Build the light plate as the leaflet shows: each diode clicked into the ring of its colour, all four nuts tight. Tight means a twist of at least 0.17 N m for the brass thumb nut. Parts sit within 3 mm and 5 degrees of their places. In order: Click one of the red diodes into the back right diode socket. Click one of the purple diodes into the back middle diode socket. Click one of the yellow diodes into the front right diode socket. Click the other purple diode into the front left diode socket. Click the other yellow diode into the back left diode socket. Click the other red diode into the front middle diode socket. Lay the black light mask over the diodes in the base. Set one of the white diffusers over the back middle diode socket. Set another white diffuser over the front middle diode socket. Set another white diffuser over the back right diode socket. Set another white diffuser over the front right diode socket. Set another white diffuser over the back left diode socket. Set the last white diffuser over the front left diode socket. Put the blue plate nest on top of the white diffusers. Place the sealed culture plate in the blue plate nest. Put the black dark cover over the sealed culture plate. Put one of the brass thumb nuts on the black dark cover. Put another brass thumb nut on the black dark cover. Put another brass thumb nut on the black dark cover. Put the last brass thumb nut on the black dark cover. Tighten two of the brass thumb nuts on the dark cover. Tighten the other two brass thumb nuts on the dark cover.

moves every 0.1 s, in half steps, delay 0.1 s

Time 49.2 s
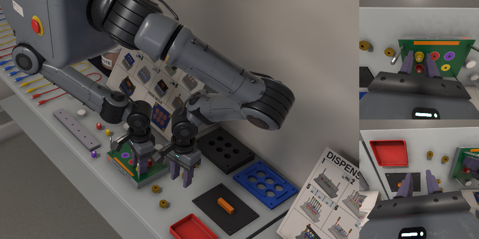C540 R516810555500600500424500565036e558697507 L484833590500600500451500587031e404746617

L500484500
L500456500
L493428504
L484408510
L459416521500500502497
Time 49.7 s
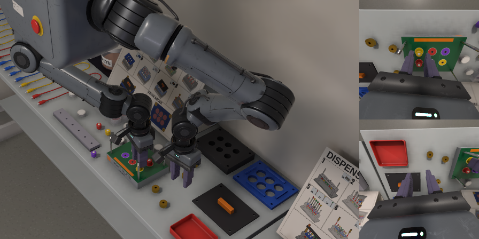C540 R516810555500600500424500565036e558697507 L483824591500600500451500587029e401746621

L428448536
L404480547
L394496551
L396506551
L400516550
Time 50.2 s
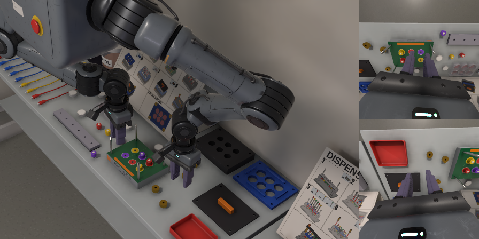C540 R516810555500600500424500565036e558697507 L464811600500600500451500587026e382743633

L419542540500500500500
L448578525
L474590512
L491576504
L498548502
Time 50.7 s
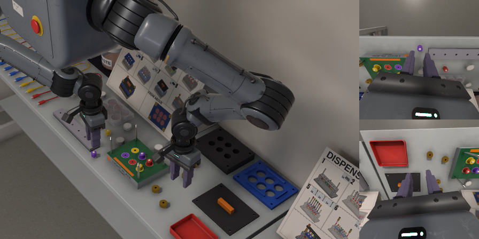C540 R516810555500600500424500565036e558697507 L446823609500600500451500587026e364736627

L500520500
L500504502
hold
hold
L502514500
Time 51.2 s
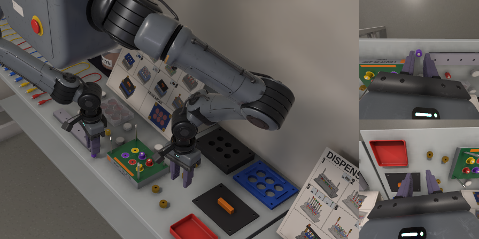C540 R516810555500600500424500565036e558697507 L445832610500600500451500587026e366737624

L502528500
L502530500
L500526500500500500474
L500514500
L500504500
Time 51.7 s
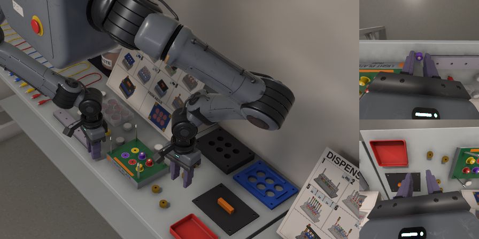C540 R516810555500600500424500565036e558697507 L445838610500600500451500587026e368738623

hold
hold
hold
hold
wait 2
L500470500
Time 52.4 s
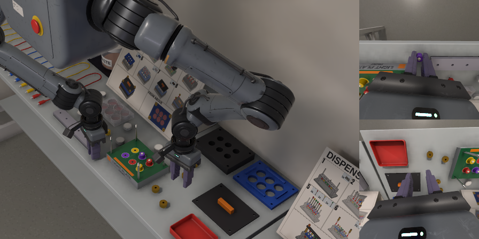C540 R516810555500600500424500565036e558697507 L445839610500600500451500587017e368738622

L500438500
L500414500
L504400499
L522398497
L546412494
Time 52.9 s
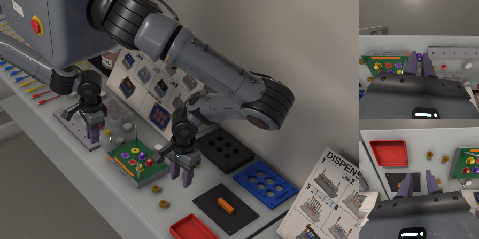C540 R516810555500600500424500565036e558697507 L446818609500600500451500587017e363735629

L577446488
L597482483
L596520481
L579548485
L543556493
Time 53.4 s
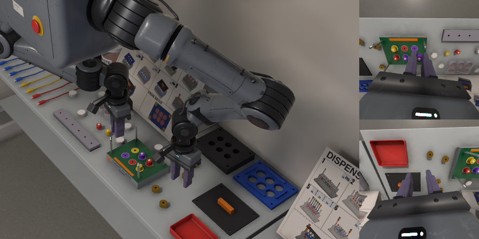C540 R516810555500600500424501565036e558697507 L468812606499600500451500587017e381742631

L514548499500500498500
L500530500
L498514500
hold
hold
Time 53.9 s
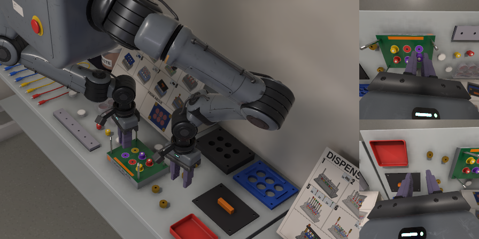C540 R516810555500600500424501565036e558697507 L471821605500600500451500587017e386744624

hold
L502524500
L502546500
L502544498
L500532500
L500524500
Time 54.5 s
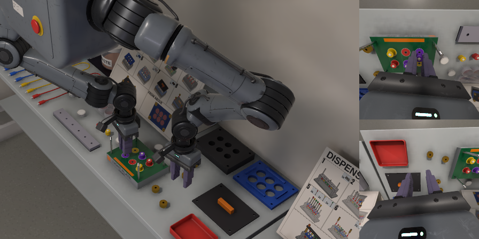C540 R516810555500600500424501565036e558697507 L472829605500600500450500587017e388745621

L500520500
L500518500
L500520500
hold
hold
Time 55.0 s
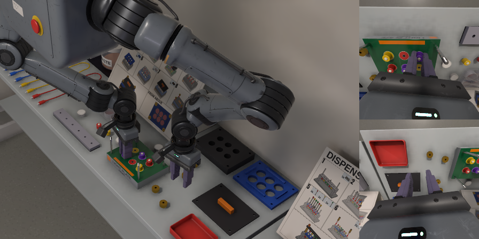C540 R516810555500600500424500565036e558697507 L472833605500600500451500587017e389745620

L500504500
L500498500
L500496500
hold
hold
L500500500
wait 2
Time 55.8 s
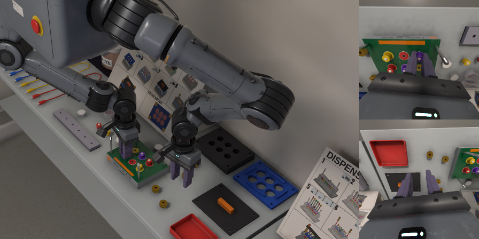C540 R516810555500600500424500565036e558697507 L472833605500600500451500587017e389745620

hold
L500500500500500500515
L500500500500500500512
hold
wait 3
L498490500
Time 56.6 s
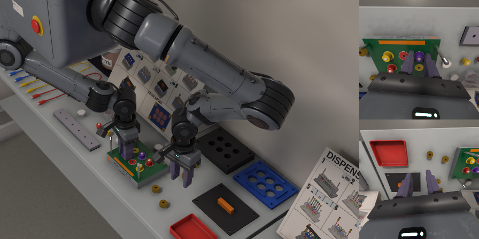C540 R516810555500600500424500565036e558697507 L472833605500600500451500587029e389745620

L498466502
L490452519500498500505
L470464553500496500500
L454484581500494500500
L448496593500492500500
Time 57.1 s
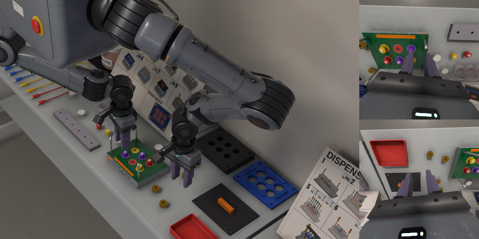C540 R516810555500600500424500565036e558697507 L467825613500600500449500586029e383743622

L448504593500492500500
L450510590502492502500
L457520577502494502500
L477534544
L491538514500498500500
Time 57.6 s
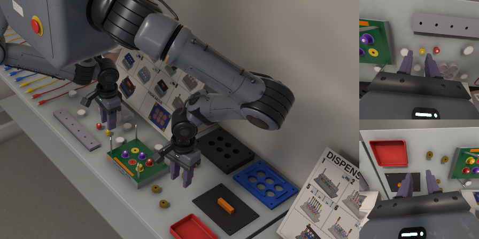C540 R516810555500600500424500565036e558697507 L454828636500600500443500582034e373739614

L498522502
hold
hold
hold
L502514502
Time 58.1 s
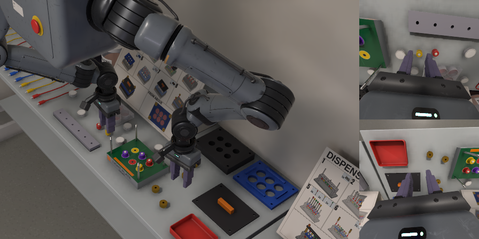C540 R516810555500600500424500565036e558697507 L454832637500600500443500582034e374740613

L501528504
L500530502
L500526500500502500466
L502516500
hold
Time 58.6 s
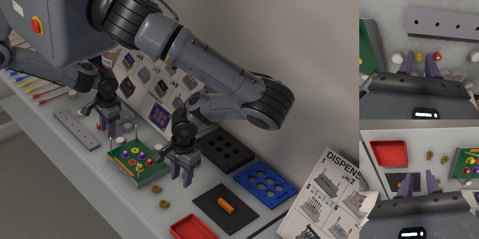C540 R516810555500600500424500565036e558697507 L454839637500600500443500582034e377741614

L500500500
hold
hold
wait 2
L500468500
L500432500
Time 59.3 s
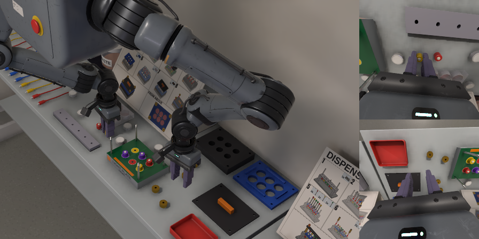C540 R516810555500600500424500565036e558697507 L454839637500600500444500583017e377741614

L500406498
L507394492
L530408469
L554434446
L570466428500500500500
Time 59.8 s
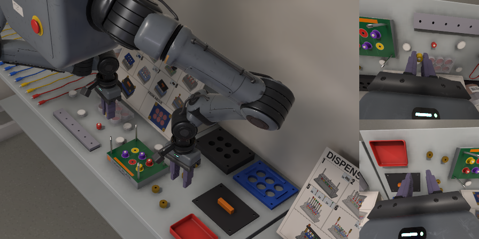C540 R516810555500600500424500565036e558697507 L457815634500600500443500583017e371739616

L579492420
L579514418
L570528426
L543540454
L515546483
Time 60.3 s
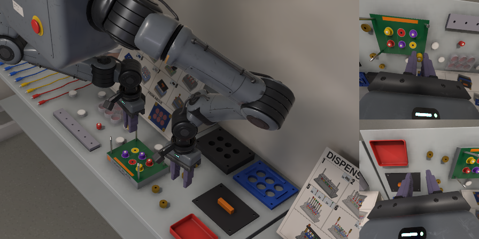C540 R516810555500600500424501565036e558697507 L475813616500600501444499583017e389745626

L502534498
L500514498
hold
hold
hold
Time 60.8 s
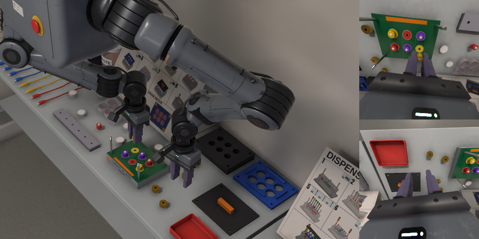C540 R516810555500600500424500565036e558697507 L479821611500600500444500583017e392745624

hold
L500520502
L500540502
L500540500
L500530500
L500524500
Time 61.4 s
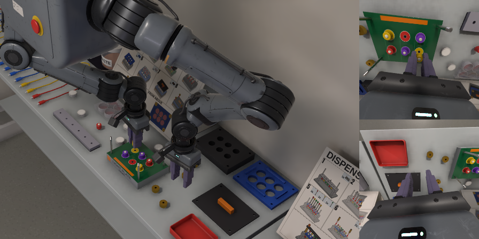C540 R516810555500600500424501565036e558697507 L479828612500600500443500582017e393746622

L500520500
L500516500
L500516500
L500518500
L500518500
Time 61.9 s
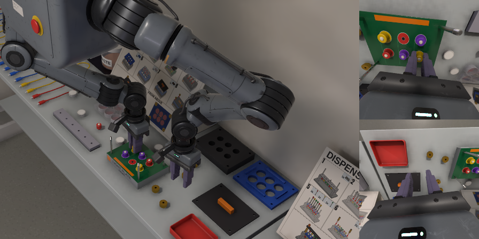C540 R516810555500600500424500565036e558697507 L479832612500600500443500582017e395746621

hold
hold
L500506500
L500500500
L500498500
hold
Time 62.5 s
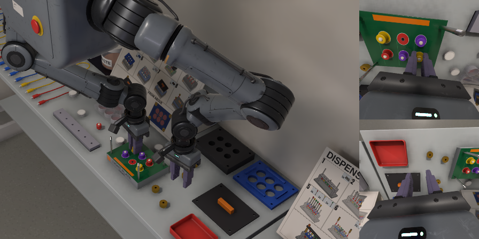C540 R516810555500600500424500565036e558698507 L479833612500600500443500582017e395746621

hold
L500498500500500500515
L500498500500500500512
hold
hold
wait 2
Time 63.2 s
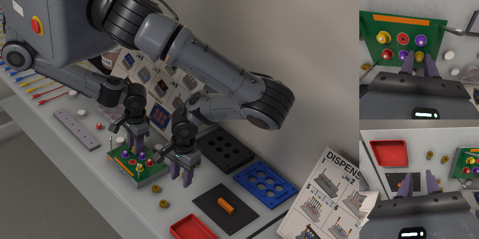C540 R516810555500600500424500565036e558697507 L479833612500600500443500582029e395746621

L500484500
L500452500
L493422506500500500505
L483404518
L463418537
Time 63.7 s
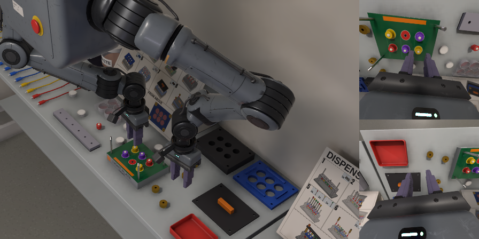C540 R516810555500600500424500565036e558697507 L478820613501600500443500582029e391745623

L438452562
L419482579
L414498584
L418506583
L419512583
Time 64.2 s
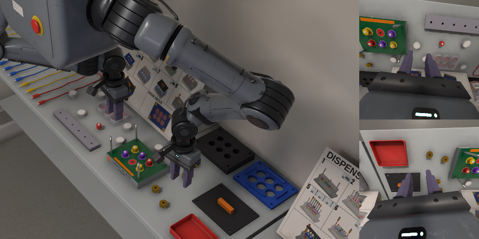C540 R516810555500600500424500565036e558697507 L459811631500600500444500583034e373740620

L429538570
L449576548
L475592526
L492582512
L497552505
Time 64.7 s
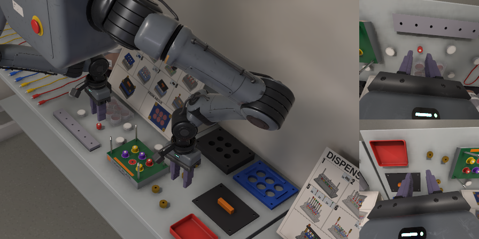C540 R516810555500600500424501565036e558697507 L446827644500600500444500583034e371737605

L498522500500498500500
hold
hold
hold
L500516500
L502528500500502502500
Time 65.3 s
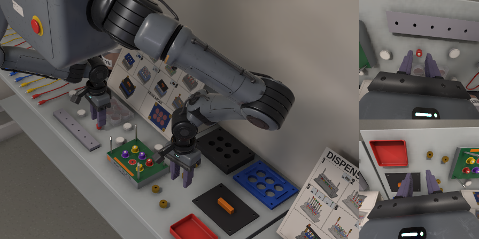C540 R516810555500600500424500565036e558697507 L445832645500600500443500582034e373738606

L502530500
L500526500500500500466
L500516498
L500504500
hold
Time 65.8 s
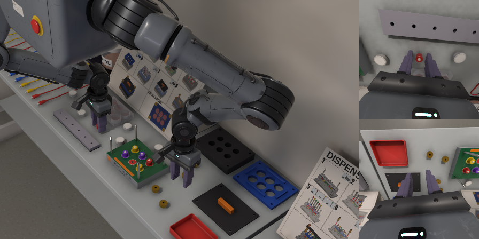C540 R516810555500600500424500565036e558697507 L445839645500600500443500582034e376740608

hold
hold
hold
hold
R504474489 L500468500
R510456479 L503436495
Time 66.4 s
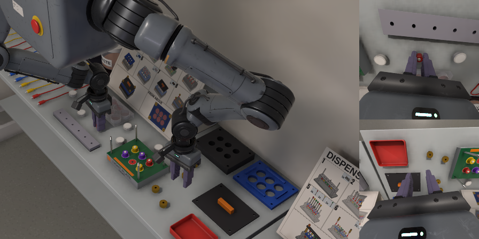C540 R516810555500600500424500565036e558697507 L445839645500600500443500582017e376740608

R518490478 L518424472
R519536486500494502493 L538428447
R515544505505464505500 L553454423
R514530526510432508500e509498521 L564484407
R516522537510418510500e514496536 L567498400
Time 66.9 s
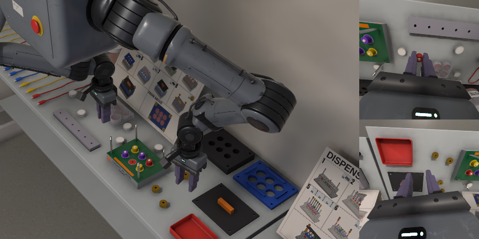C540 R519810551499600500421499561036e558695502 L451822637500600500443500582017e370738613

R517520543512414508500e513498542 L569498399
R516516546515414505500 L567500400
R518514547517416504500 L565500402
R518512547519416504500 L556498417500500498500
R519510549523416501500e503504524 L542498438
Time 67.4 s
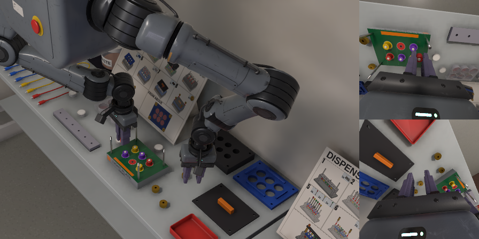C540 R524816564488599508403490479029e561694512 L471822607499600500443499582017e387744623

R517508550524416499500 L523500464
R518506547526416497500 L511500483
R521504551529418494500e502502518
R523502548529420492500e500504518
R520504547530420489500e499506516
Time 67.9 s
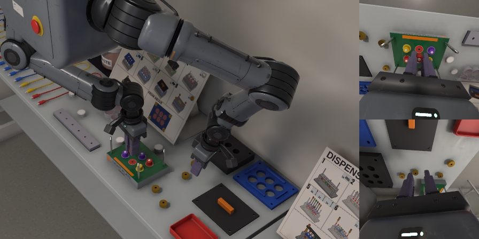C540 R529818576480596517442502419029e562694519 L478822598500600500443500582017e394746622

R521502551532420489500e500506520
R521502549534422487500
R523502550535422484500e499506523
R523502548535422482500e497506525
R523502548537424482500e499502535
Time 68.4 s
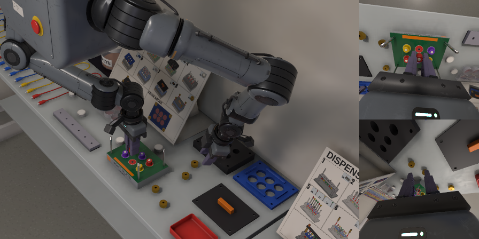C540 R535819591472592529522535409029e562695525 L478821598500600500443500582017e394746622

R525502548538426478500e498506529
R525502548540428475500e497508525
R520502547540428475500e495510524
R523500548541428473500e493510526
R523502548541428471500e489516525
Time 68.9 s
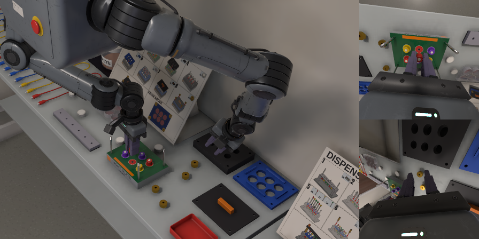C540 R542820604466586539580548463029e561697534 L477822598500600500443500582017e394746622

R522502544542430468500
R522502544542432468500
R524502544542434467500e487516534
R522500544542436468500e483522528
R516502535539442471500e482522528
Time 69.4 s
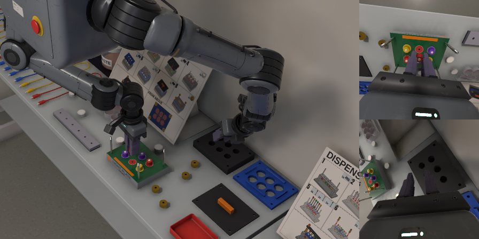C540 R548820618461579548590521538029e558701542 L478821598500600500443500582017e394746622

R511500522523466483500e488512519
R504500507507490494500
R500500500502498498500 L500500498
hold
R502500500
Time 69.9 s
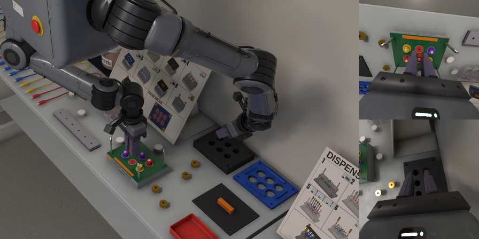C540 R550820623458575551577500564029e556704547 L477821598500600500443500582017e394746622

L500504502
L500524502
L500544500
L500542500
L500532500498500500500
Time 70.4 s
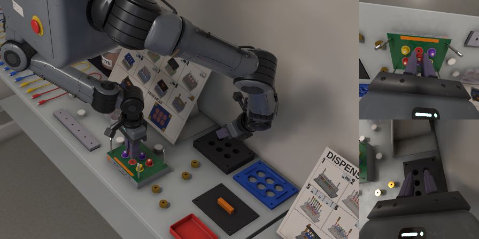C540 R550820623458575551577500564029e556704547 L478825598500600500443500582017e395746619

L500524500
L500520500
L500518500
L498518500
R500500500 L498516500
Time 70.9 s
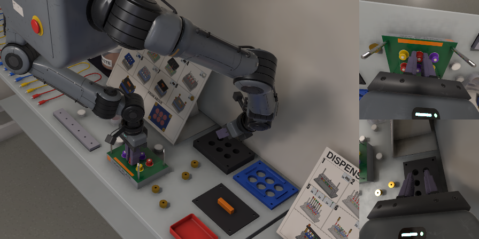C540 R550820623458575551577500564029e556704547 L478833598500600499443500582017e396746616

L498510500
L498504500
L498498500
hold
hold
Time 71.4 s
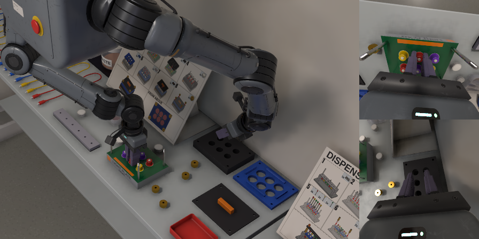C540 R550820623458575551577500564029e556704547 L478833598500600499443500582017e396746616

hold
R500526502
R500548502
R496552501500502502500
R500544502
R500536502
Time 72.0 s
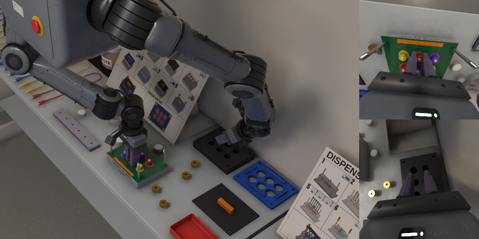C540 R550827623458575551577500564029e550711550 L478833598500600499443501582017e396746616

R498528500500500498471
R500516498
hold
hold
hold
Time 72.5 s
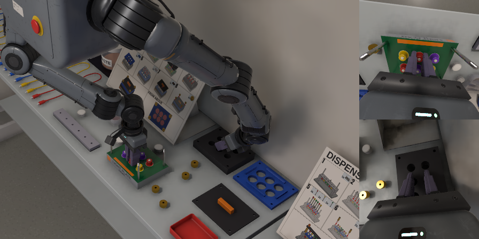C540 R551834623458575551577500563028e543718554 L478833598500600499443500582017e396746616

hold
hold
hold
L500500500
hold
hold
hold
L498500500500500500515
L500500500500500500512
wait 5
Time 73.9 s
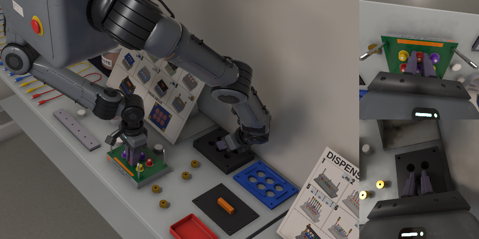C540 R551834623458575551577500563016e543718554 L478833598500600499443500582017e396746616

hold
hold
hold
R500490500 L498488500
R500466500 L498458500
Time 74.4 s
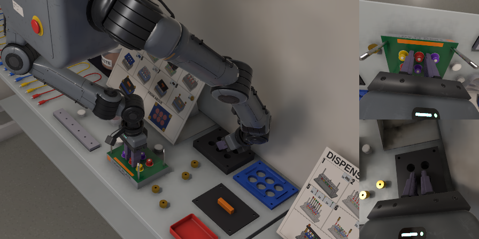C540 R551834623458575551577500563016e543718554 L478833598500600499443500582029e396746616

R504440501 L499426504
R507426503 L495404515
R502424502500500502500 L475410534500502500500
R498428502 L450444562500504502500
R493432497 L434476582500504502500
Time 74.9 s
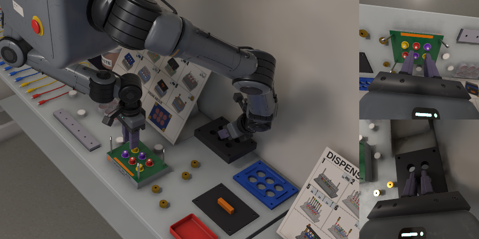C540 R551819623459576551578500563016e556703546 L475814602501600499444501583029e390745626

R483438485 L427494591500504500500
R467452470e521468446 L425500592500504500500
R447476454e512488440 L427502591500504500500
R435492446e506494443 L430504593502504500500
R431498443e503496448 L428504595502504500500
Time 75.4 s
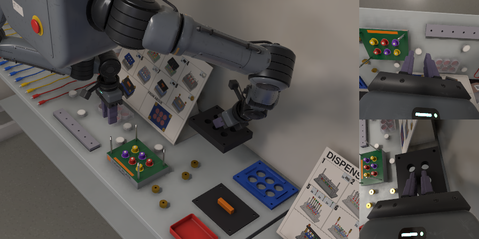C540 R543806617459575551578500563016e563693534 L456811626500600499447501585029e368738619

R429498446e499502455 L431502590502504500500
R424498453 L441502576502504502500
R419498466500498502500 L456502554
R414496488 L478502529
R410498499 L495502507500500500500
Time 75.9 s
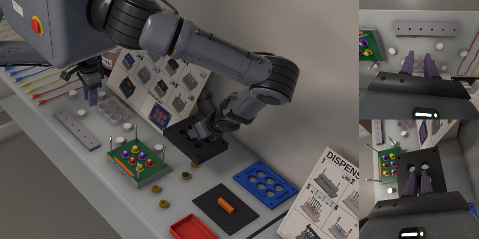C540 R523806604458575551577500563016e563693522 L439811647500600500450500587029e368732595

R409496505
R415496506 L500500502
R428498507
R446498505
R470496502 L502500500
